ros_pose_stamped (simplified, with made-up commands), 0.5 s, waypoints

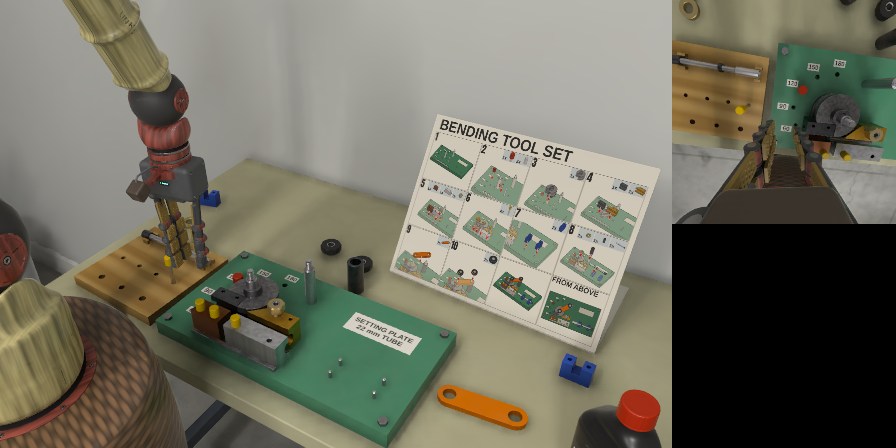R 350 169 132, 0 -2 -100, 45 -89 2, 28. Base. Camera -3 -655 754, 53 65 -55, 76 -65 -3
pose: {position: {x: 0.3496, y: 0.1693, z: 0.1323}, orientation: {x: 0.973, y: 0.231, z: -0.001, w: 0.009}}
gripper: {position: 0.0278}
base: {forward: 0.0000, left: 0.0000, turn_left: 0.000}

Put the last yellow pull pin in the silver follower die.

pose: {position: {x: 0.3503, y: 0.2553, z: 0.1223}, orientation: {x: 0.969, y: 0.248, z: -0.002, w: 0.000}}
